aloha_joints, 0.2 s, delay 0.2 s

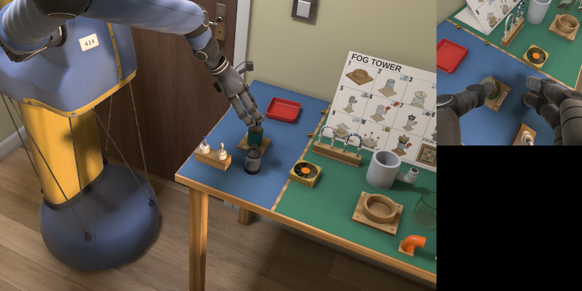R joints 129 23 -122 125 -45 -13 -114, 723 52 171, 51 30 -81, 55 -83 4, 52, tips 0 -38 177, 15 36 178, -15 36 178. Torso joints 552. Base. Camera 1231 -1044 1059, -38 66 -65, 85 53 4
[2.248, 0.393, -2.122, 2.189, -0.787, -0.231, -1.997, 0.34, 0.000, -0.038, 0.177, 0.015, 0.036, 0.178, -0.015, 0.036, 0.178, 0.552, 0.000, 0.000, 0.000]

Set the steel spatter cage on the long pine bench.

[2.184, 0.313, -2.140, 2.313, -0.771, -0.675, -1.777, 0.34, 0.000, -0.038, 0.176, 0.015, 0.037, 0.178, -0.015, 0.037, 0.178, 0.551, 0.000, 0.000, 0.000]
